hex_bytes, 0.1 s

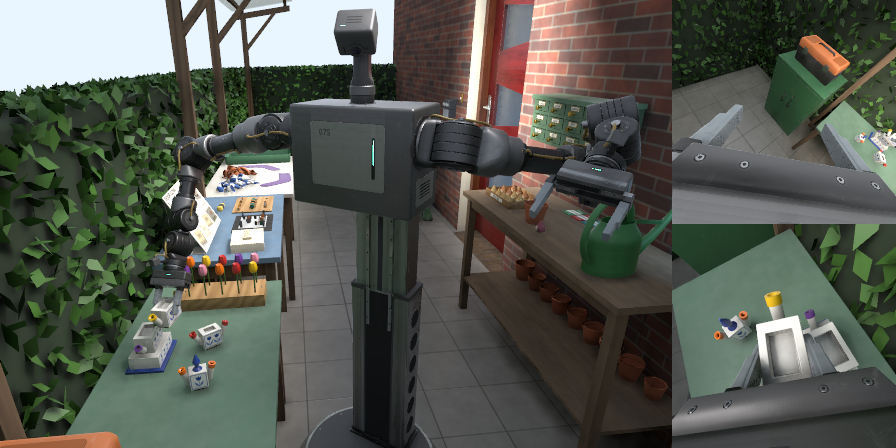R -534 706 1156, -10 78 -62, -99 0 16, 52. L 401 272 716, -63 54 -56, -71 -10 70, 110. Base. Camera 890, -1 35 94, 100 2 0

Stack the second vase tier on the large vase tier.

77E83C7828818177649EC800800800800800800000800800800
